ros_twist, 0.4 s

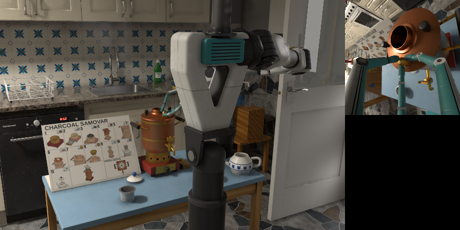R 562 -188 308, 53 52 -67, -49 -45 -74, 15, tips 0 -15 199, 13 4 198, -12 5 198. Base. Camera -770 621 698, 82 -52 -25, -54 -84 1

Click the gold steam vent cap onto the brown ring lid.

twist: {linear: {x: -0.001, y: 0.001, z: 0.013}, angular: {x: 0.00, y: 0.00, z: 0.00}}
gripper: {position: 0.019}
thumb: {thumb_x: 0.000, thumb_y: -0.028, thumb_z: 0.007}
index: {index_x: 0.031, index_y: 0.009, index_z: 0.007}
middle: {middle_x: -0.032, middle_y: 0.011, middle_z: 0.007}
cmd_vel: {linear: {x: 0.000, y: 0.000}, angular: {z: 0.000}}
